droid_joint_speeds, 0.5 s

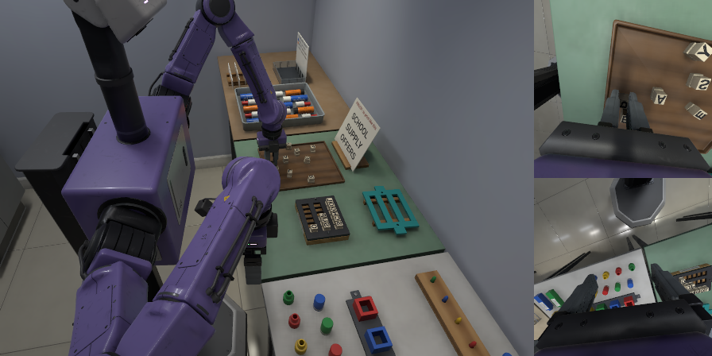R joints 146 67 63 142 86 111 -146, 298 -199 236, 0 0 -100, 0 100 0, 94. L joints 154 32 -9 131 -51 -32 -42, 361 337 28, 0 0 -100, 99 15 0, 17. Torso joints 753. Base. Camera 307 -588 819, 3 73 -69, 100 -3 1

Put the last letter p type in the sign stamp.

[0.00, 0.00, 0.00, 0.00, 0.00, 0.00, -0.01, 0.00, 0.29, 0.01, 0.12, 0.03, 0.32, -0.36, 0.01, 0.88, -0.001, 0.000, 0.000, 0.000]
